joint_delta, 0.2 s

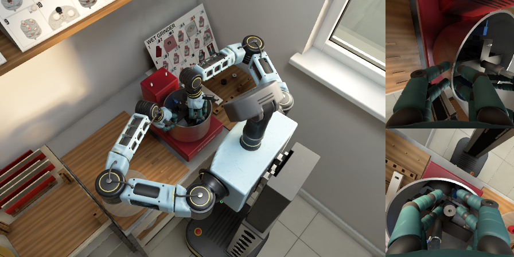R joints 95 41 -87 120 105 -100 -34, 344 -118 225, -17 -7 -98, -42 91 0, 23, tips 19 -20 131, 19 20 131, -19 20 131, -19 -20 131. L joints 92 36 -90 109 -78 65 -25, 421 -10 212, -4 -46 -89, -9 -88 46, 0, tips 19 8 131, 19 -6 130, -19 -6 130, -19 7 130. Torso joints 750. Base. Camera -91 482 1311, 32 -41 -85, -78 -63 1

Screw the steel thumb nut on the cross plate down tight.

R507488491497493488418492t500504500i500495500m500495500r500505500 L499504502501502498498500t500481490i499526484m499525484r500468475 B500500500
